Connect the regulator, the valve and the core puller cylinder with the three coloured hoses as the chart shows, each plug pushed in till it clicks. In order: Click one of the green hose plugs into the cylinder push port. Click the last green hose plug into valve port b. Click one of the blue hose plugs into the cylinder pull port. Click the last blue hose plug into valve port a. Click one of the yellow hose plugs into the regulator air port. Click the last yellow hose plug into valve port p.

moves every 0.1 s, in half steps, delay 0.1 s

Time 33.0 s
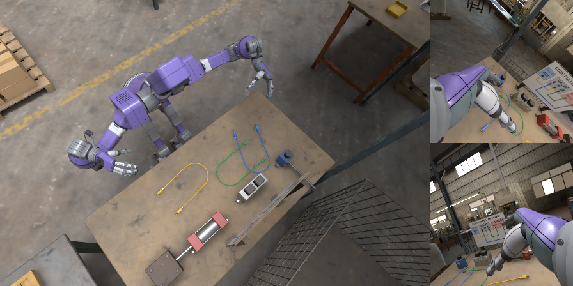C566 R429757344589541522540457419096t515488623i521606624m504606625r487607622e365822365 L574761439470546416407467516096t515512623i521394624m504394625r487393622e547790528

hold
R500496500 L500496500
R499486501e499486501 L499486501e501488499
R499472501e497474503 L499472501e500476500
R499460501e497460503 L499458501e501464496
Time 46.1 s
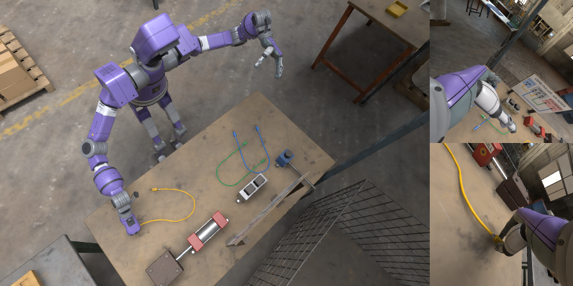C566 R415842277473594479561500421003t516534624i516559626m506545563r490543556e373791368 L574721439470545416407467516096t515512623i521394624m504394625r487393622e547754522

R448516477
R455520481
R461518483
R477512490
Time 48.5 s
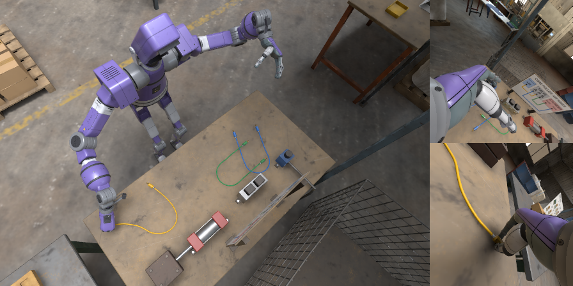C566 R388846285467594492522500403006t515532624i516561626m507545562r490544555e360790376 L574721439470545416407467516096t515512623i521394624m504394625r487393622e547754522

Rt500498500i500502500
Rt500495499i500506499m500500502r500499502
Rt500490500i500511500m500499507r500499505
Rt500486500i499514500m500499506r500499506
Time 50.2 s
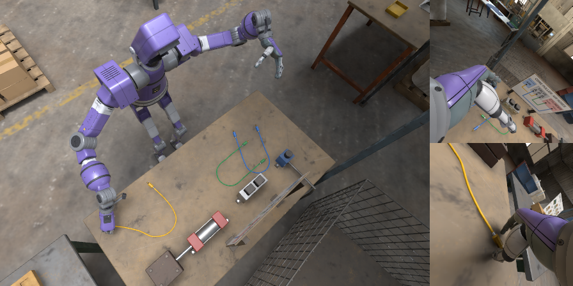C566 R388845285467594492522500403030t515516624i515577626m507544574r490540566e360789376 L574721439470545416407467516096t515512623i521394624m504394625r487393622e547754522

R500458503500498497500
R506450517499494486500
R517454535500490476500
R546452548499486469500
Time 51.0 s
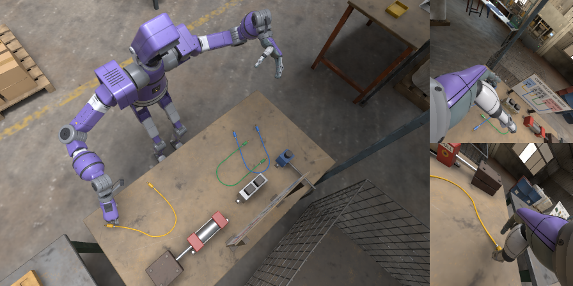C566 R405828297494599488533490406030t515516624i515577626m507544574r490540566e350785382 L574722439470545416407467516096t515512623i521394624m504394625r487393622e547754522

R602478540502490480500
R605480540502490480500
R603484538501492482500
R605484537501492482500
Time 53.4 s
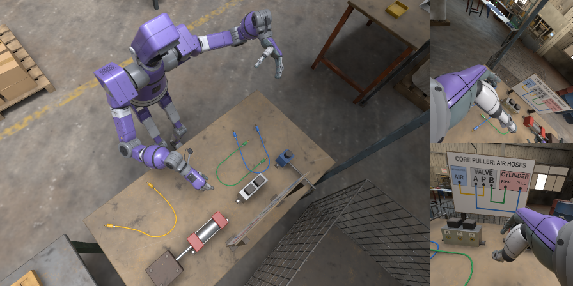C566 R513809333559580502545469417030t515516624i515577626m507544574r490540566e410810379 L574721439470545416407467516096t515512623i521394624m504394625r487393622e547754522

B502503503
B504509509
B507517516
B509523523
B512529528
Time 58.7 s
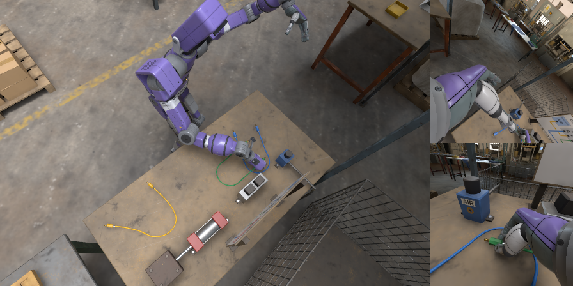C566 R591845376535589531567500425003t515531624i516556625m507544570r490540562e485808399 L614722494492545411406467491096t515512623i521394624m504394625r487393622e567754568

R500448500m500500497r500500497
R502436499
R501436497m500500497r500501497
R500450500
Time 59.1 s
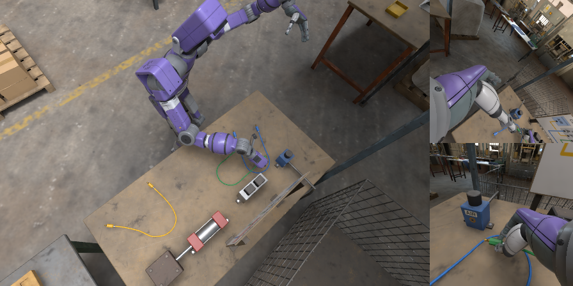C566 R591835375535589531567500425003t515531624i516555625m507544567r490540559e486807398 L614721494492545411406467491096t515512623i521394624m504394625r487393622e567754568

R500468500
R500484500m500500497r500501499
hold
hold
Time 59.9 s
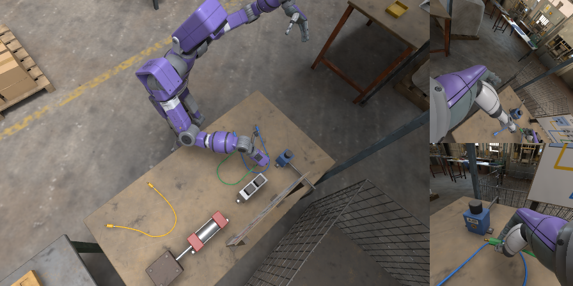C566 R591829375535589531567500425004t515531624i516555625m507545563r490543556e487805396 L614721494492545411406467491096t515512623i521394624m504394625r487393622e567754568

R487500491498510501500
R472500482498522501500e476512496
R449502468500532500500
R431504458501540502500
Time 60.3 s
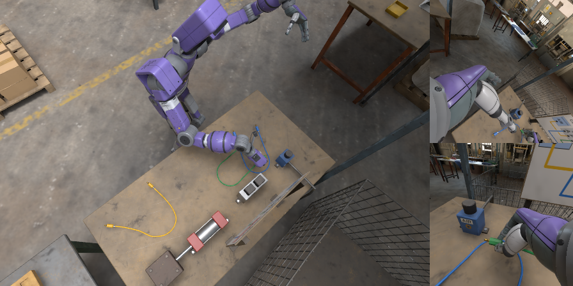C566 R586829372538589526556500417004t515531624i516555625m507545563r490543556e482807396 L614722494492545411406467491096t515512623i521394624m504394625r487393622e567754568

R418504450501544502500
R412502447498544501500
R406504446498542501500
R404504445499542503500
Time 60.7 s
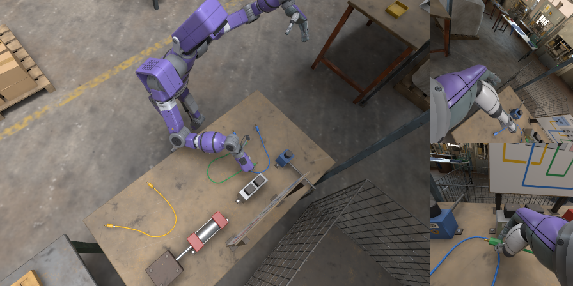C566 R568829361544589513528500404004t515531624i516555625m507545563r490543556e471813397 L614721494492545411406467491096t515512623i521394624m504394625r487393622e567754568

R405504444501540502500
R407504443499538503500t506534484
R407504443499538503500e447506495
R405504444499538503500
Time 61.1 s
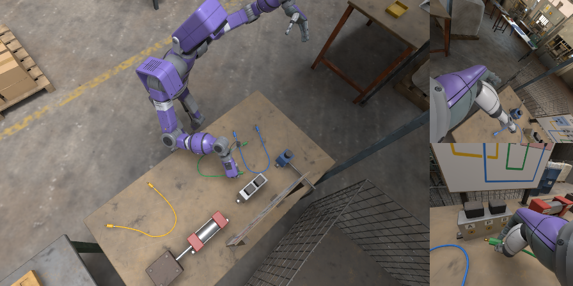C566 R549830349545589500501500400004t515531624i516556625m507545563r490543556e460815397 L614721494492545411406467491096t515512623i521394624m504394625r487393622e567754568

R407506443501538502500
R409506442501538502500
R412506440499538503500
R413506437499540503500
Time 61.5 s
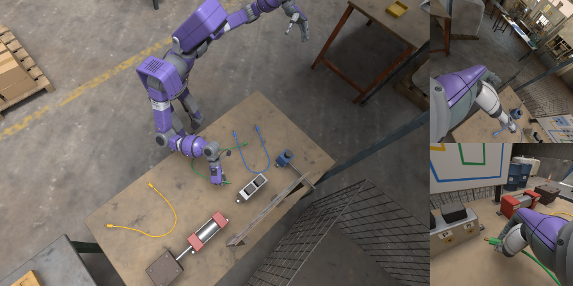C566 R530831337543590489474500403004t515532624i516556625m507545563r490543556e452816397 L614721494492545411406467491096t515512623i521394624m504394625r487393622e567754568

R416510435499544503500e484496494
R421512432501548502500e496494490
R434514433501550502500e514492489
R449514435501552502500e532490487
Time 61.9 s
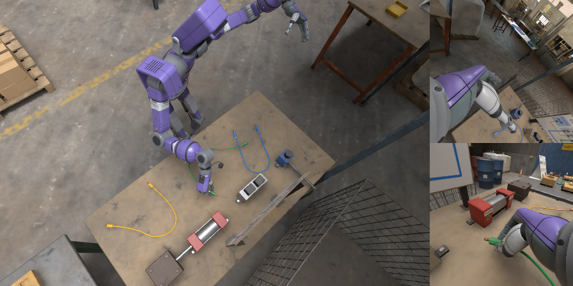C566 R513833323536590476444501417004t516532624i516556625m507545563r490543556e451815396 L614721494492545411406467491096t515512623i521394624m504394625r487393622e567754568

R472514444499550503500
R490514454499544503500
R503512467499534503500
R505508478500524500500
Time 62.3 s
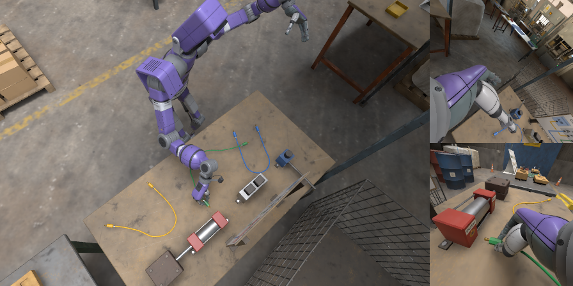C566 R509836312526591467421500438004t516532624i516556625m507545563r490543556e461812393 L614722494492545411406467491096t515512623i521394624m504394625r487393622e567754568

R504504491
R501502497
R500500500498500501500
hold
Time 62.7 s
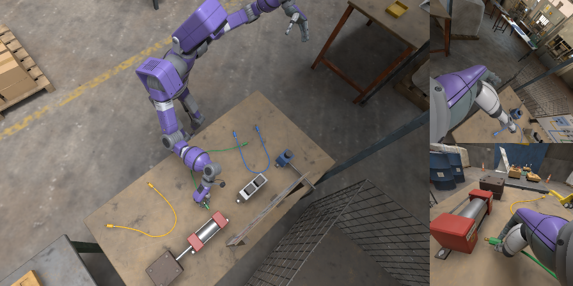C566 R509837311525590465418500442004t516532624i516556625m507545563r490543556e464811392 L614721494492545411406467491096t515512623i521394624m504394625r487393622e567754568

hold
hold
hold
R507502493500498500500
R516502488499496498500
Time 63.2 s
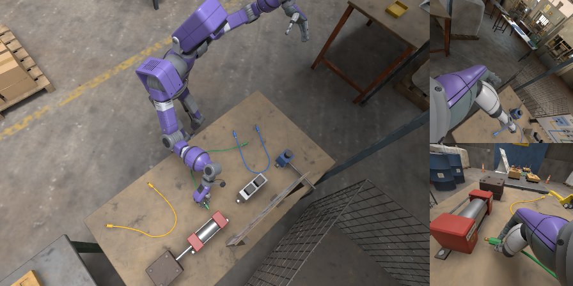C566 R510837311524590465418500442004t516532624i516556625m507545563r490543556e464811392 L614721494492545411406467491096t515512623i521394624m504394625r487393622e567754568

R519500485498494497500
R516500488
R511500488497496499500
R510500489
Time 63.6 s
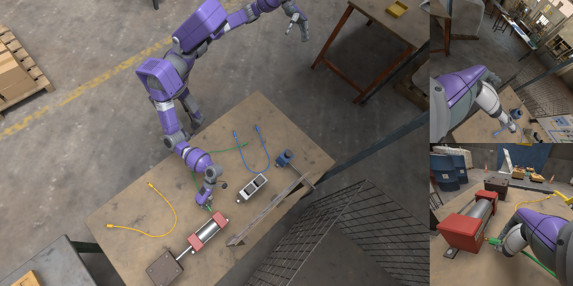C566 R513837308527590465420500440004t516532624i516556625m507545563r490543556e466810391 L614721494492545411406467491096t515512623i521394624m504394625r487393622e567754568

R510500489
R510498489
R510500489
R510500489
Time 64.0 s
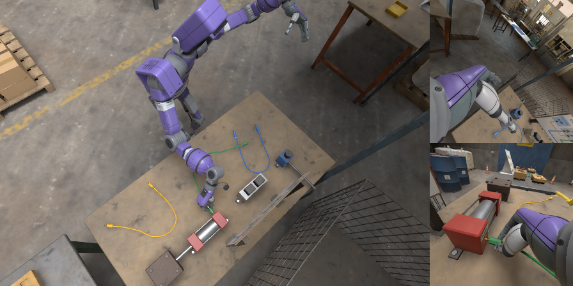C566 R515837306527590464421500439004t515532624i516556625m507545563r490543556e468808390 L614721494492545411406467491096t515512623i521394624m504394625r487393622e567754568

hold
R506500494
hold
hold
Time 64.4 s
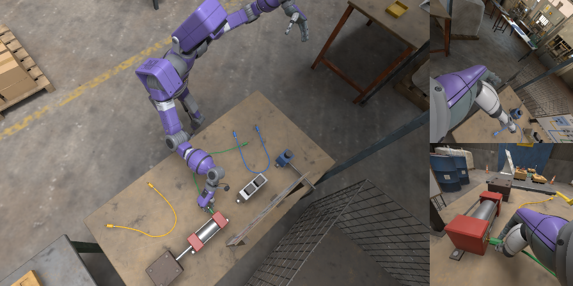C566 R515837305527589464421500439004t515532624i516556625m507545563r490543556e469808390 L614721494492545411406467491096t515512623i521394624m504394625r487393622e567754568

hold
hold
R508500497t507538481i509463477
R515500498t508545474i510457469
R519500497t508546473i511456468
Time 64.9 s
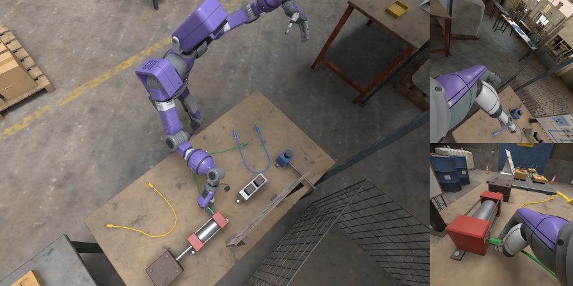C566 R516837305527590464420499439003t515532624i516556625m507545563r490543556e470807389 L614721494492545411406467491096t515512623i521394624m504394625r487393622e567754568

R523498495i511455467
R525500494t509541476i512452465
R523500492t509536479i513447462
R522498491t509533481
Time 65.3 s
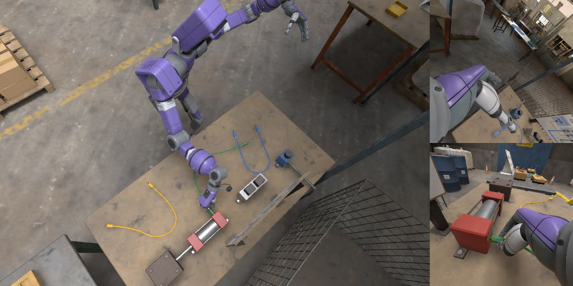C566 R518837305526590464420499440000t513542621i515565627m507545563r490543556e473806389 L614721494492545411406467491096t515512623i521394624m504394625r487393622e567754568

R523498488t508534478i513446465
R519498485
R515498486
hold
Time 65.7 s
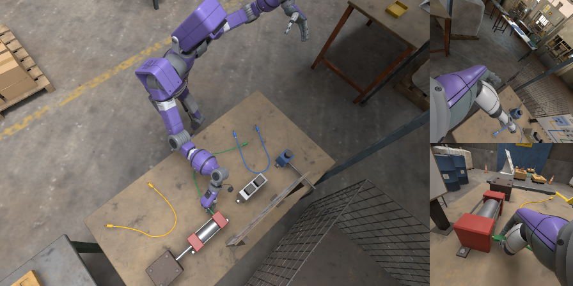C566 R519837304526590465420499440000t510545619i514568627m507545563r490543556e474805389 L613721494492545411406467491096t515512623i521394624m504394625r487393622e567754568

hold
R517498489
R519498493
R522498493
R523498495t511530481
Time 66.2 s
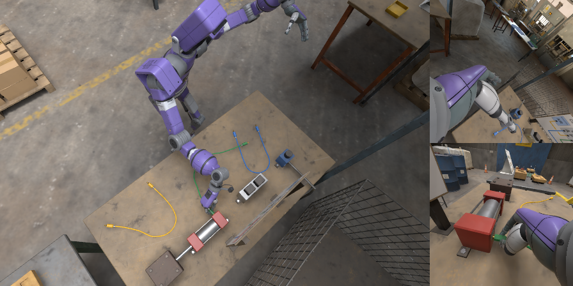C566 R519837304525590464419499441000t510546619i514569627m507545563r490543556e475805389 L613721494492545411406467491096t515512623i521394624m504394625r487393622e567754568

R524498497
hold
R521498496
hold
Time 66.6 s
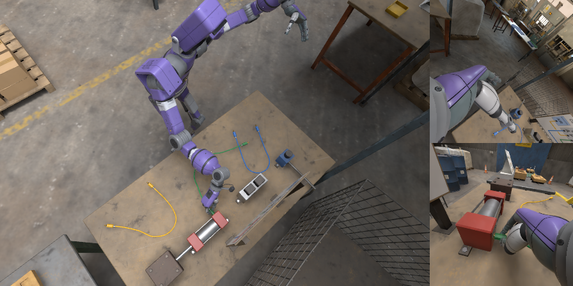C566 R521837304525590464420499441000t511549618i514571627m507545563r490543556e475805389 L614721494492545411406467491096t515512623i521394624m504394625r487393622e567754568

Rt509526483i514439464
hold
R512498497t507520488i510450478
R505498492t503507497i503481497
R495498489t500499500i500501500
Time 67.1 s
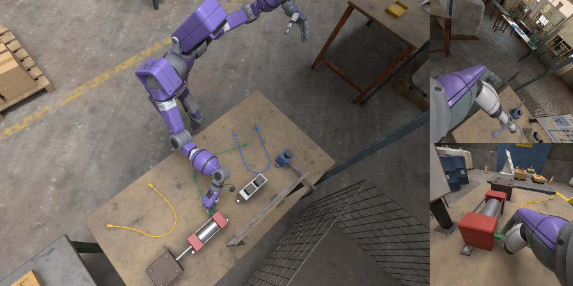C566 R521837304526590464420499440000t511549618i514572627m507545563r490543556e475805389 L614721494492545411406467491096t515512623i521394624m504394625r487393622e567754568

R489498486
R483500485t501501499i500504499
R482498490500500500500t502501499i500504500
R487494494t503496500i500505500m500499502r500499502
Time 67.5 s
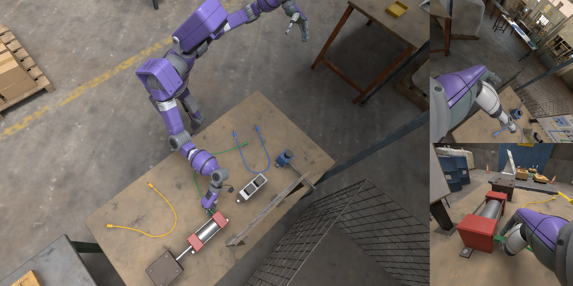C566 R519837303527589464421500439004t508541620i514574626m507545563r490543556e473805388 L614722494492545411406467491096t515512623i521394624m504394625r487393622e567754568

R490484499t506485502i501506499m500499505r500499505
R490472506500498500500t507477503i501505499m500499506r500499505
R490470521500486500500t507477503i501502499m499500506r500499506e462512500
R490474537500472500500t502489502i500498500m499500506r500499505
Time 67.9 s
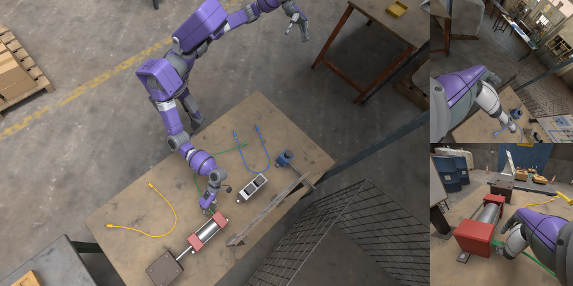C566 R517833303527589465421500438025t515522623i515580626m507544568r490542561e470806388 L614722494492545411406467491096t515512623i521394624m504394625r487393622e567754568

R498478560500460500500t499498501m500500505r500499504
R512480582499454498500i500498500
R527484594499454498500r500500501
R535488601502456499500m500500501
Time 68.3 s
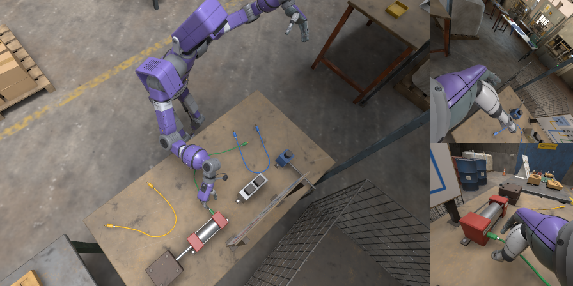C566 R518828317537589473442499419030t515516625i515578626m507544573r490540565e457813394 L614721494492545411406467491096t515512623i521394624m504394625r487393622e567754568

R544492603502460499500e471520525
R545496601502462499500e479516523
R549500599500466500500e489516524
R550500598502466499500e499514524
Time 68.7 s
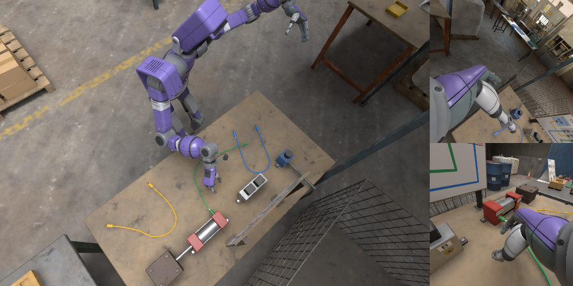C566 R527827338543589484466500406030t515516625i515577626m506544574r490541566e452817399 L614721494492545411406467491096t515512623i521394624m504394625r487393622e567754568

R552502597502468499500e503514524
R553504599502468499500e505512523
R551508595500468500500e509512522
R553508594501468497500e512512523
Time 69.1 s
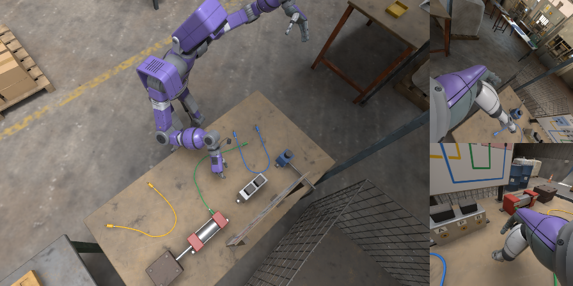C566 R538827359546589494488500401030t515516625i515577626m506544574r490541566e454820404 L614722494492545411406467491096t515512623i521394624m504394625r487393622e567754568

R554512596501468497500e514512522
R554514596502468499500e516508521
R554518596500464500500e515506519
R553522592502464499500e513506518
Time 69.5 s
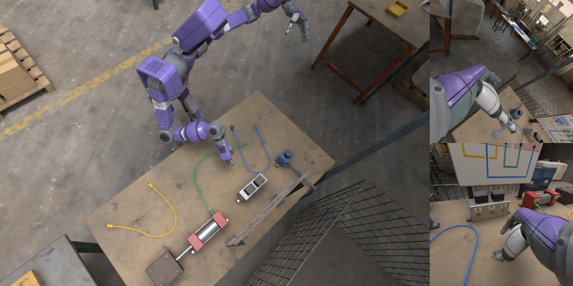C566 R549830379546588505511500401030t515516625i515577626m506544574r490541566e457822408 L614721494492545411406467491096t515512623i521394624m504394625r487393622e567754568

R550528589502462499500
R544528581502462499500
R533526564501468497500
R521520541501478497500
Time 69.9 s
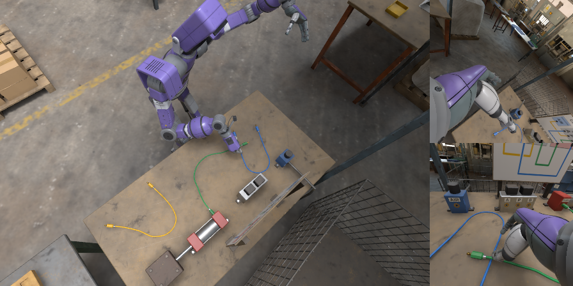C566 R559835397544588517537500407030t515516625i515577626m506544574r490541566e459823411 L614722494492545411406467491096t515512623i521394624m504394625r487393622e567754568

R511512521502486499500
hold
hold
hold
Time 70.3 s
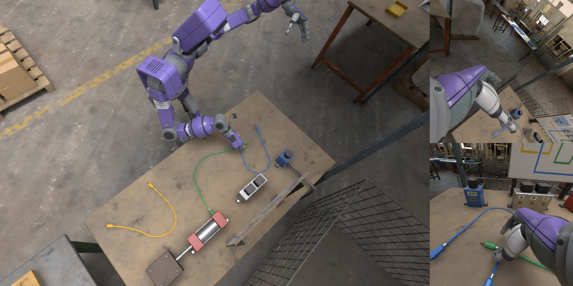C566 R561837401543588521544500410030t515516625i515577626m506544574r490541566e459823411 L614721494492545411406467491096t515512623i521394624m504394625r487393622e567754568

hold
R504508502t500503500i500497500
R509516506t500505500i500494500
R513524509498502501500t500505500
R514528508t500505500i500494500
